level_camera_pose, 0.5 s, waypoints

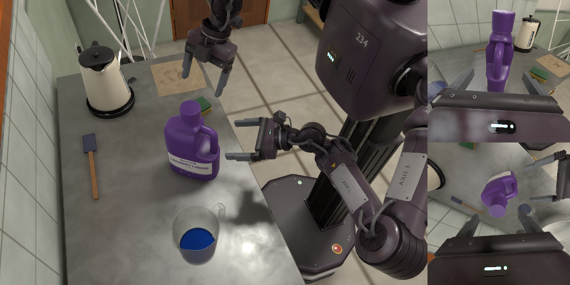R -27 561 620, -24 96 -18, 83 11 -55, 90. L 62 721 564, -91 34 23, 25 0 97, 110. Camera 913, 0 79 61, 100 0 0
R493640405476596482583511445090 L515680391409534523525500597110

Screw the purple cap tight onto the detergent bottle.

done
